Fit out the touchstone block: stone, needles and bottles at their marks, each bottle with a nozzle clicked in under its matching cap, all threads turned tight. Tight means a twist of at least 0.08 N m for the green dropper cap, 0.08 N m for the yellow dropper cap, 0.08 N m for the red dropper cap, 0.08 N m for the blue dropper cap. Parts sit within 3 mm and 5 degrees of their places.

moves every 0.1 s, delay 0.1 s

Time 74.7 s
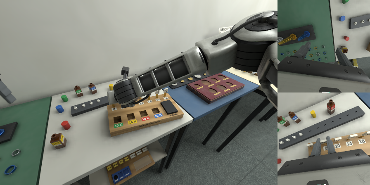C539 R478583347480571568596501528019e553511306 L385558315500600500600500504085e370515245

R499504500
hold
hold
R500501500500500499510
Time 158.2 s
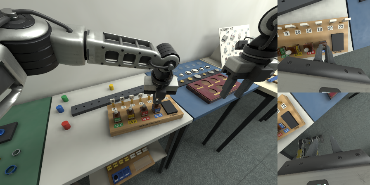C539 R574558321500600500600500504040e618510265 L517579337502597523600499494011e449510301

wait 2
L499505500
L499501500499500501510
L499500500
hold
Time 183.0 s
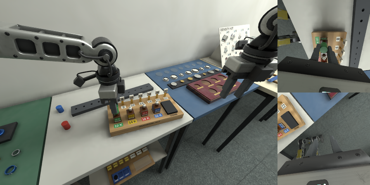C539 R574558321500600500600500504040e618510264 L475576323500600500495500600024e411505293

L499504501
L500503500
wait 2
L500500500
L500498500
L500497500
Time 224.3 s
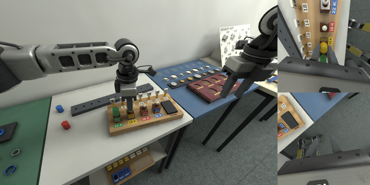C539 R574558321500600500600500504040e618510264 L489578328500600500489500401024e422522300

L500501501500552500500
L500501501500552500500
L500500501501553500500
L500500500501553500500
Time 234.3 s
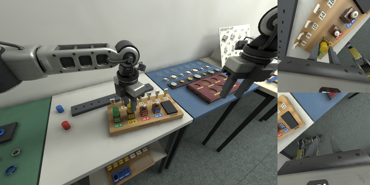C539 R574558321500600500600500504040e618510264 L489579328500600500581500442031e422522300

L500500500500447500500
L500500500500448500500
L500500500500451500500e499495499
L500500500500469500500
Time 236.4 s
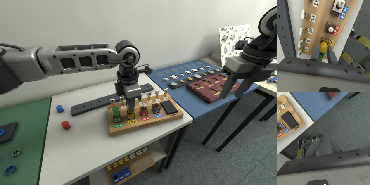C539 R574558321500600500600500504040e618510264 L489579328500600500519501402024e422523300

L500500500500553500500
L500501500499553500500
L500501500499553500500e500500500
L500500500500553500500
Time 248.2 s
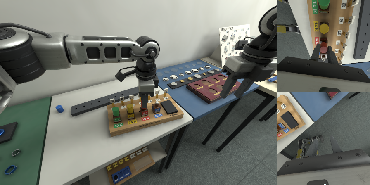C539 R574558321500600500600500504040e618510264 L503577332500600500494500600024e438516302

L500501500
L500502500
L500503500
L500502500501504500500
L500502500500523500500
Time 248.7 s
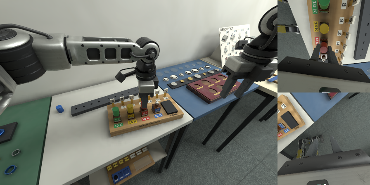C539 R574558321500600500600500504040e618510264 L503578332500600500496500600024e438516302

L500502501500543500500
L500502500500552500500
L500502500500555500500
L500502500500555500500
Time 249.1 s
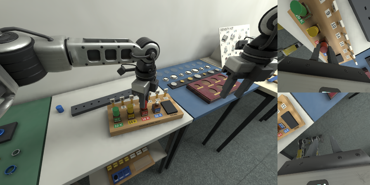C539 R574558321500600500600500504040e618510264 L503578332500600500563500577024e437518302

L500502500500555500500
L500502500500555500500
L500502500500554500500
L499502500500554500500
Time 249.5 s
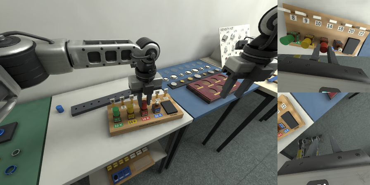C539 R574558321500600500600500504040e618510264 L503578332500600500600500507024e437520303

L499502500500555500500
L500502500500555500500
L500502500500555500500
L499502500500555500500
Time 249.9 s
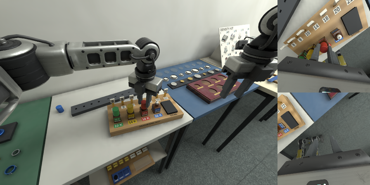C539 R574558321500600500600500504040e618510264 L503578332500600501573500431024e437521303

L499502500500554500500
L499502500500554500500
L499502501500555501500
L499502501500555501500
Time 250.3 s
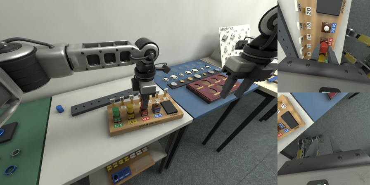C539 R574558321500600500600500504040e618510264 L503578332500600501499501400024e436523303

L499502500500555501500
L499502500500554500500
L499502501500554500500
L499502501500555501500
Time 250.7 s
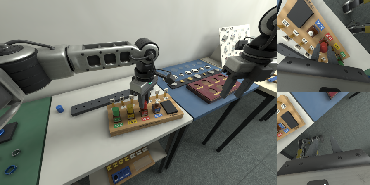C539 R574558321500600500600500504040e618510264 L503578332501600500426501432024e436524303

L499502500500555501500
L500502500500555500500
L499502500500555500500
L499502501500554501500
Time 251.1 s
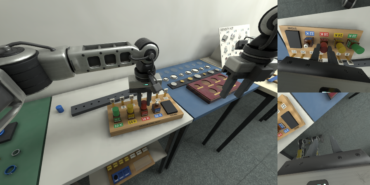C539 R574558321500600500600500504040e618510264 L503578332501600500400501509024e436524303

L499502501500554501500
L499502501500555500500
L499502500500551500500
L500502500501532500500
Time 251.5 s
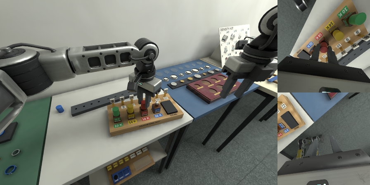C539 R574558321500600500600500504040e618510264 L503579332501600500437500577024e436525303

hold
L499502501500502500500
hold
hold
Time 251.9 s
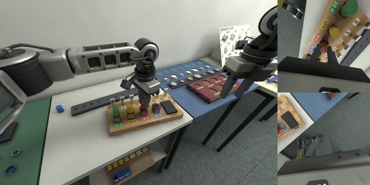C539 R574558321500600500600500504040e618510264 L503579332501600500445500583024e436525303

L500502500500500501510
L500502500500500501507
hold
hold
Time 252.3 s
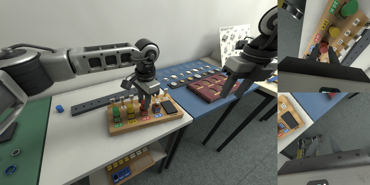C539 R574558321500600500600500504040e618510264 L503579332500600500445500583031e437525303

L500500500500496500500
L500500500500477500500
L500500500500456500500
L500499500500447500500
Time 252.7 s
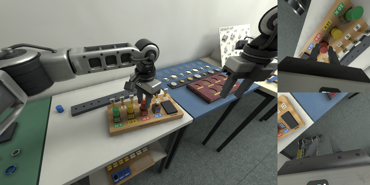C539 R574558321500600500600500504040e618510264 L503579332500600500420500560031e437525303

L500499500500446500500
L500500500500446500500e498495499
L500500500500445500500
L500499500500445500500
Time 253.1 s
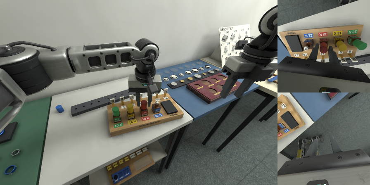C539 R574558321500600500600500504040e618509264 L503579332500600500402500481031e437523303

L500500500500446500500
L500500500500446500500
L500500500500445500500
L500500500501445500500
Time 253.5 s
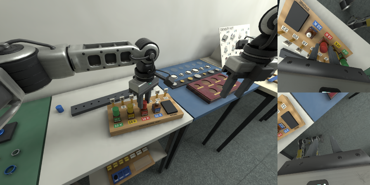C539 R574558321500600500600500504040e618509264 L503579332500600500448500415031e437523303

L500500500501446500500
L500499501500446500500
L500499501500445500500
L500500500500445500500
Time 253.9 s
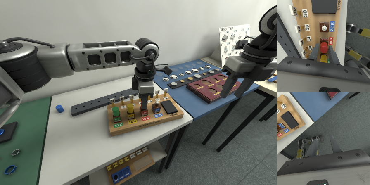C539 R574558321500600500600500504040e618509264 L503578332500600500528500404031e437522303

L500500499500446499500
L500500499500446500500
L500500500500449500500
L500500500500468500500
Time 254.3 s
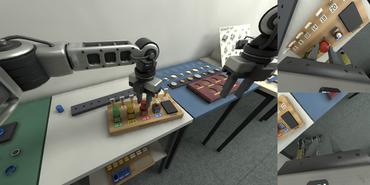C539 R574558321500600500600500504040e618509264 L503578332500600500588500453031e437521303

L499500500500489500500
hold
L500500500500500500490
hold
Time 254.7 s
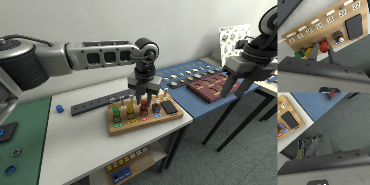C539 R574558321500600500600500504040e618509264 L503578332500600500593500462029e437521303

hold
hold
L500500500500504500500
L500500500500523500496
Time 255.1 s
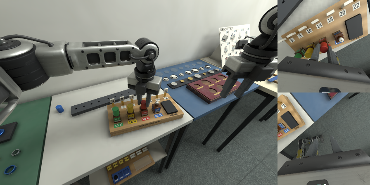C539 R574558321500600500600500504040e618509264 L503578332500600500592500460025e437521303

L500500500500544500500
L500500500500553500500
L500500500500554500500
L500500500500555500500
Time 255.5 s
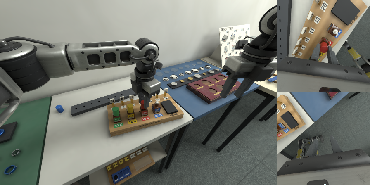C539 R574558321500600500600500504040e618509264 L503578332500600500542500409024e436522303

L500500500500555500500
L500501500500555500500
L500501500500555500500
L500501500499555501500
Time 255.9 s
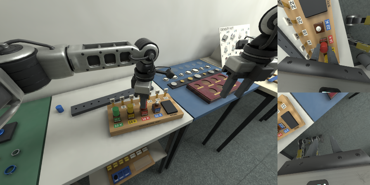C539 R574558321500600500600500504040e618509264 L503579332500600501460501408024e436523303

L500501500499555501500
L499501499500554500500
L499501499500554500500
L499501500500555501500
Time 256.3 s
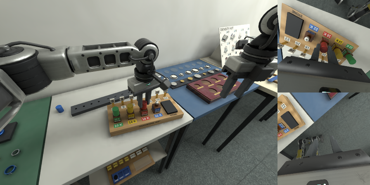C539 R574558321500600500600500504040e618509264 L503579332501600501405501467024e436524303

L499501500500555501500
L499501500500555501500
L499501500500555501500
L500501500500555501500
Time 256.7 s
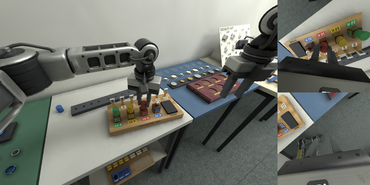C539 R574558321500600500600500504040e618509264 L503579332501600500413500549024e436525303

L500501500500551501500
L499501500500532501500
hold
hold
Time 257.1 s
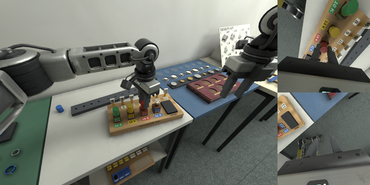C539 R574558321500600500600500504040e618509264 L503579332500600500446500584024e436525303

L500501500500500500500
hold
L500501500500500500510
L500501500500500500507
L500500500500496500500
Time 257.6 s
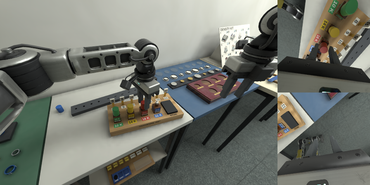C539 R574558321500600500600500504040e618509264 L503579332500600500446500584031e436526303

L500499500500477500500
L500499500500456500500
L500500500500447500500e500496500
L500500500500445500500
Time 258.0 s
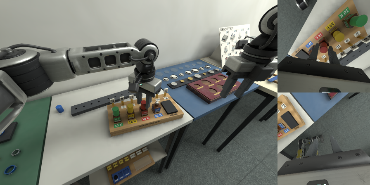C539 R574558321500600500600500504040e618510264 L503579332500600500410500543031e436525303

L500500500500445500500
L500500500500445500500
L500500500500445500500
L500500500500446500500
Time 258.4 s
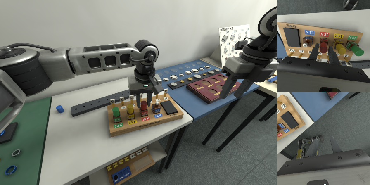C539 R574559321500600500600500504040e618510264 L503580332500600500408500462031e436525303

L501500500500446500500
L501499500500445500500
L500499500500445500500
L500500500500445500500
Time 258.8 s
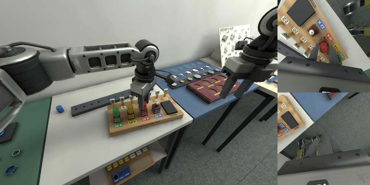C539 R574558321500600500600500504040e618510264 L503579332500600500466500406031e437524303

L500501500500445500500
L500500500500446500500e501496500
L500500500500446500500
L500500500500445500500
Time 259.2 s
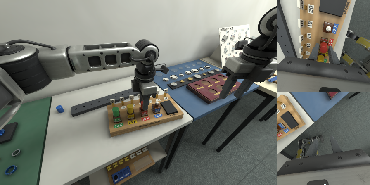C539 R574558321500600500600500504040e618510264 L503579332500600500546500411031e437523303

L500500500500445500500
L500500500500449500500
L500500500500468500500
hold
